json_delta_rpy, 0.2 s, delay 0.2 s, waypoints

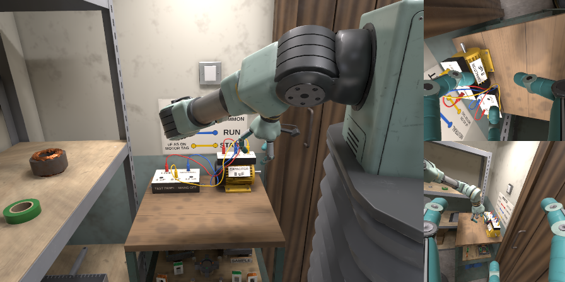R 449 -157 519, 3 100 -9, 95 -6 -29, 142, tips 0 -82 147, 71 41 147, -71 41 147. L 417 313 207, 30 22 -93, -77 -51 -37, 64, tips 0 40 142, 35 -20 142, -35 -20 142. Base. Camera -415 251 558, 91 24 -35, 25 -97 -2

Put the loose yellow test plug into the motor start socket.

{"done": true}
